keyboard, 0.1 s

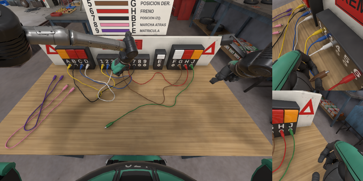R 349 314 308, -16 97 20, 77 0 64, 13, tips 17 27 106, 17 67 108, 6 43 74, -10 40 66, -21 39 60. L -78 396 455, 24 92 32, 97 -23 -8, 0, tips 19 -35 106, 19 -56 108, 6 -45 63, -10 -43 56, -22 -42 51. Base. Head 0 46. Camera 451, 0 79 61, 100 0 0

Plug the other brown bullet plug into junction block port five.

L> x1 thumb 0 4 3 index -1 -4 3 little 0 0 -1
